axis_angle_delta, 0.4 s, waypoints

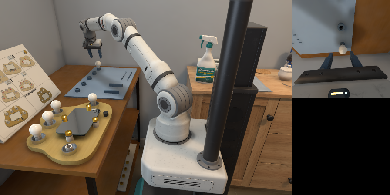R 588 -547 898, 1 -38 -92, 100 3 0, 54. Base. Camera 80 702 1261, 12 -88 -46, -99 -13 0

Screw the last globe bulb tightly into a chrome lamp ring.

position: 0.6 -3.8 -1.6; rotation: -0.19 -0.06 0.98 11.2
base: 0.0 0.0 0.0
